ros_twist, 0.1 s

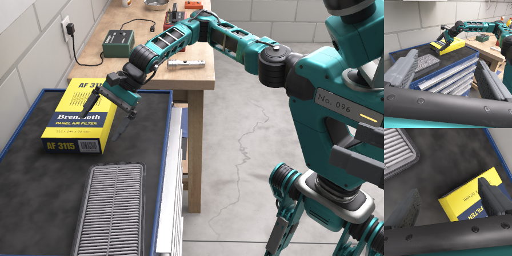R 446 -482 107, 68 -11 -72, 34 -83 45, 94. L 336 108 332, 9 -99 -7, -99 -7 -15, 94. Camera 823 258 698, -55 -57 -60, -72 69 0

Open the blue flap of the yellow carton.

right_twist: {linear: {x: -0.039, y: -0.079, z: -0.053}, angular: {x: -0.21, y: 0.01, z: 0.54}}
right_gripper: {position: 0.094}
left_twist: {linear: {x: 0.000, y: 0.000, z: 0.000}, angular: {x: 0.00, y: 0.00, z: 0.00}}
left_gripper: {position: 0.094}
